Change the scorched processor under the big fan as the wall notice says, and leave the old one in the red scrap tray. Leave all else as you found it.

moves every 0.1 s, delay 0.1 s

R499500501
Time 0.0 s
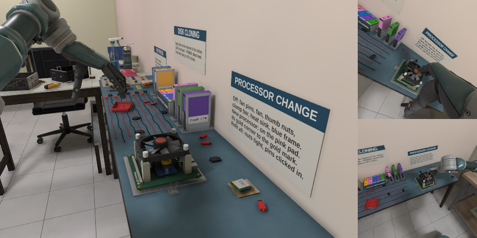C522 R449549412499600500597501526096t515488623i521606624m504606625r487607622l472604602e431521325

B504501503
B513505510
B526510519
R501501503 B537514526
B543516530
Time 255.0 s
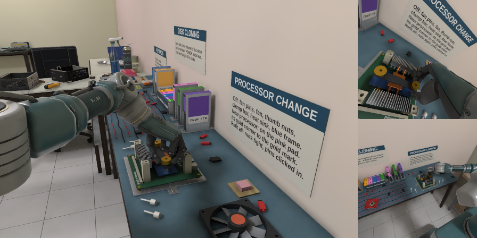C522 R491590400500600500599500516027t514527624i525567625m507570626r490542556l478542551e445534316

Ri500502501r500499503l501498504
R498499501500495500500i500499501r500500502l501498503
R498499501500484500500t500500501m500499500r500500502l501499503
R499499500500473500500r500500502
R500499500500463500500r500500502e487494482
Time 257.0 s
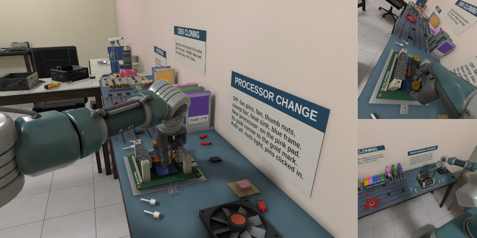C522 R492590400500600501501499600027t515526625i524568626m506568625r490541566l479539559e443537313

Rt500502499i500498499m500499499
Rt501513496i499493498m500493497r500500499l500500499
Rt503526490i498487495m499487494r500500497l500500497
Rt504534484i497482493m499483492l501500497
R498499501500502500500t504534484i497481493m499483492r500500497
R498499501500508500500t505535484i497480493m499482492r500500497l501501497
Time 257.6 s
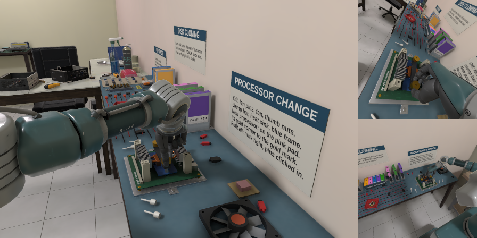C522 R492590400500600500501500600017t515532624i524565625m506563625r490541563l479539557e443537313

R498499500499515500500
R498499500499524500500t506533484i497481493m500483492r500500497l500500498
R499499500500526500500t507532486i497483494m500484493r500500497l500500498
R499499500501517499500t509528488i497486495m499485493l500500498
Rt511525490i497488496m498486494r499501498l500501498
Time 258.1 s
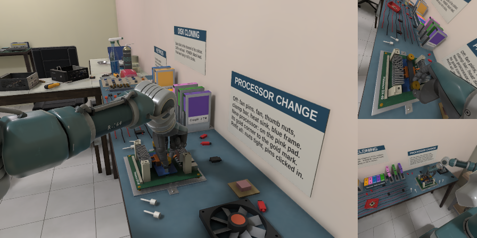C522 R492590400499600500530500595016t510532623i525563625m507564625r490541559l479539554e440535310

Rt512522492i498490497m499488495
Rt513520493i498491497r500501498l500501499
R500499500499503500500t513519494r500501499l500501499
R500499500499509500500t512518494i497492497
R499499500500516500500t512519493i497491497r500502499l500501500
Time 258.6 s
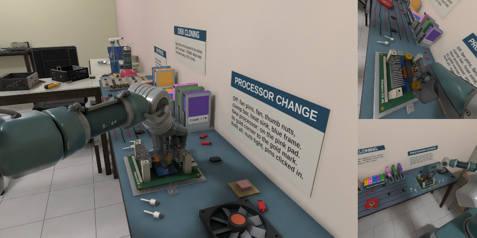C522 R492590400500600500537500593017t510531624i525563625m506564625r490542556l478541551e440535309

R499499500500524500500t513521493
R499499500500526500500t514524491i498489496m500486494
R499499500500518500500t515527489i497487495m500485493
Rm499484493
Ri497487496
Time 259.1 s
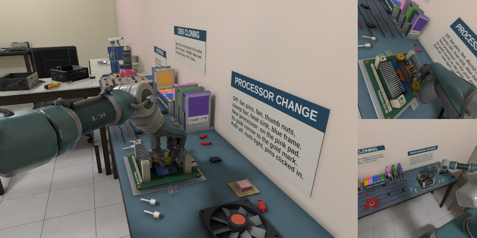C522 R491590400500600500564500577018t510531623i524563625m507565625r490543556l478542551e439534308

Rt516528489
R499499500500503500500
R499499501500509500500t516526490m500486494
R499499501500516500500t516524490i496487495m500488494
R498499501500525500500t515523491m500488495e504498505
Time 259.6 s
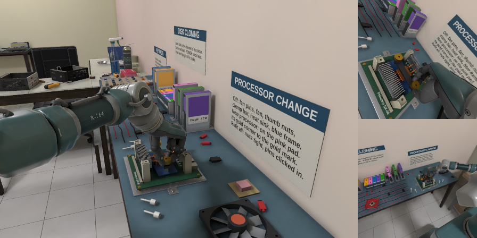C522 R491590400500600500570500571016t515532624i525563625m505563625r490543556l478542551e439534308

R499499500500527500500t509522492i497489496
R500499500500518499500t509523491i497489496m501486494
hold
R501499499499503500500
hold
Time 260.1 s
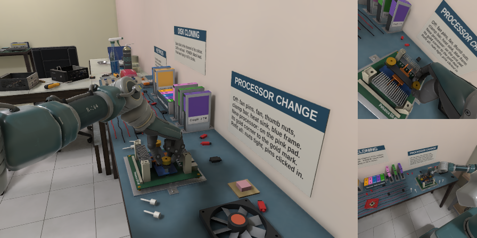C522 R491590401501600501587499550017t515532624i525562625m506565625r490543556l478542551e441534310

hold
R500499499500501500500t508515495i498493498m499490496
Rt502504499i499498499m500498499
Rt500499500i500501500m500501500
Rt501499500i500502500m500501500
Rt501498500i500502500m500501500
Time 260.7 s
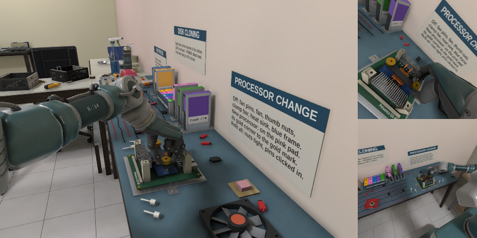C522 R491590401500600500587500549020t514530624i526563625m506567626r490543556l478542551e441534310

Rt501498500i499502500m500502500
R499499500t501493500i499506500m500506500r500499502l500499501
Ri499507500m500504500r500496504l500500503
Ri499506500r500499505l500499504
Ri499502500r500499503l501497504
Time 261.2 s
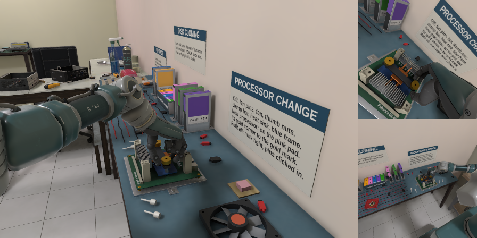C522 R492590400500600500587500548034t515523624i525571625m506571626r490541559l478541553e441534310

R498498501r500501504l501498505
R498494501i500499500
R499488500r499500503
R500480499l500500502
R504477495500499500500r500500502
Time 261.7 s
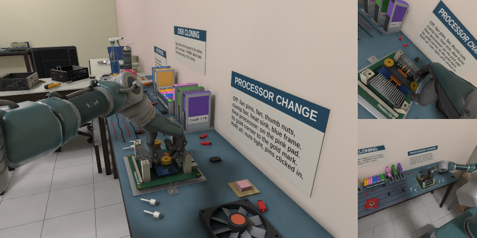C522 R492587400500600500587500549035t515522624i524572625m506571626r490541564l479539559e441534310

R511480486500498500500r500500501
R519489476500498500500r500499501
R527496467500497500500
R531500463500496500500
R533504461500496500500e492499491
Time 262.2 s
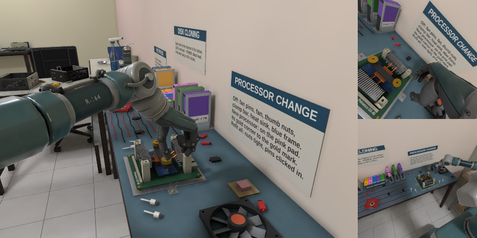C522 R501581389500600500585500552035t515522624i524572625m506571626r490540566l478539560e437531306

R532508461500496500500e494501494
R532511462500495499500e498501497
R531514462499495499500e501504501
R532514462499496499500
R530514465500496500500
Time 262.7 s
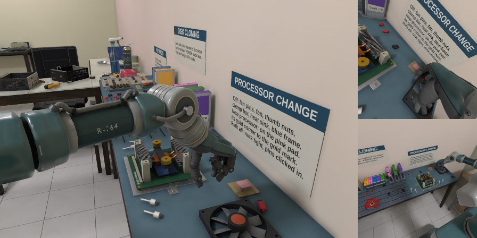C522 R519586369499600500581501559035t515522624i524572625m506571626r490540566l478539560e435532303

R526512469500497500500
R520510475500497499500
R513506483
R507503491
R502500497
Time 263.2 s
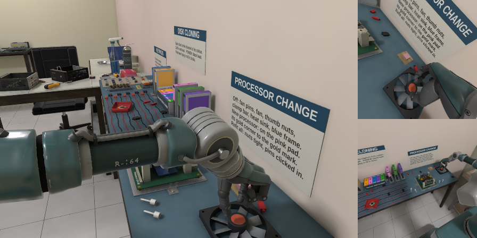C522 R530592356500600500578500563035t515522624i524572625m506571626r490540566l478539560e437535306

hold
R499499500499500500500
R499499500
hold
R498500501t500496500i500504500m500505499
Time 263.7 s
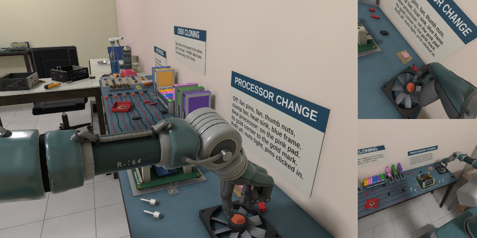C522 R531592356500600500578500563035t515522624i524572625m506571626r490540566l478539560e438536307

R498503501t500491500i500509500m500510499
R499506501m500509500
R499507501500499500500
R500507501
R499508501
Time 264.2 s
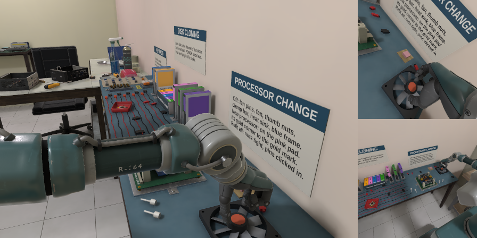C522 R531594356500600500578501563052t515513624i524580625m506581625r490540566l478539560e438536307

R499509501
R498510501
R499509501
hold
hold
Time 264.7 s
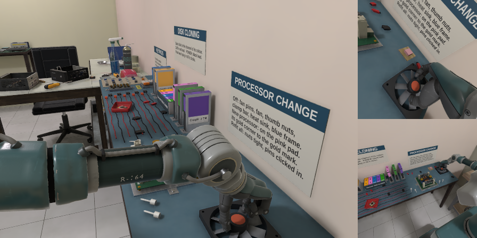C522 R531599356500600500577501563053t515513624i524580625m506581625r490540566l478539560e439538308

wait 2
Rt500502500i500499500m500499500
Rt500507500i500493500m500493500
Rt500512500i500488500m500488500
Rt500502500i499500500m500499500
Rt500507499i499498500m500498499r500500499l501500499
Rt501514497i499494499m500495498r500500497l501500497
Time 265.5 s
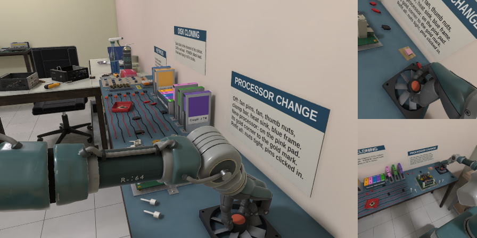C522 R531599356500600500577501563038t515520624i524573625m506574625r490540566l478539560e439538308

Rt502521495i499489498m500490497
Rr500500497l501500497
Rt501519495i499489498m500490497r500500497l501500497
R498496501
R498491501r500500497l500500498
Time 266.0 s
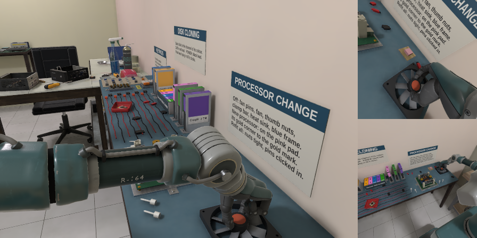C522 R531600356500600500577501563034t515524624i524572625m506573624r490540561l479539555e439538308

R498482502m500490498r500501497l500500498
R497474503
R492472510t502520495r500501498l500501498e498490497
R485475518e498489496
R478478529e496490495
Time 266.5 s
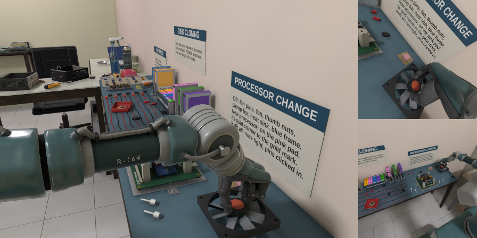C522 R529590358500600500577500563034t515523624i524572625m506573625r490541558l479540552e438535307

R472477537r500501499l500501499e497492496
R468476542e499492498
R467476543
R466482544r499501499l500501499
R465488546
